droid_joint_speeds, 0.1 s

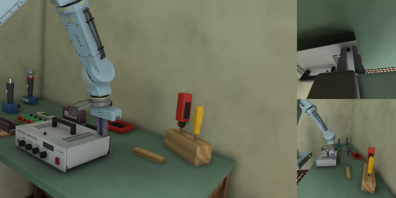R joints 28 32 18 117 -26 29 -5, 516 -110 92, 13 0 -99, 0 -100 0, 14. Torso joints 480. Base. Camera -45 -663 352, 82 55 -18, 57 -82 10

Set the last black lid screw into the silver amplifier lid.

[-0.02, 0.00, -0.01, 0.01, 0.00, -0.02, 0.02, 0.33, 0.000, 0.000, 0.000, 0.00]
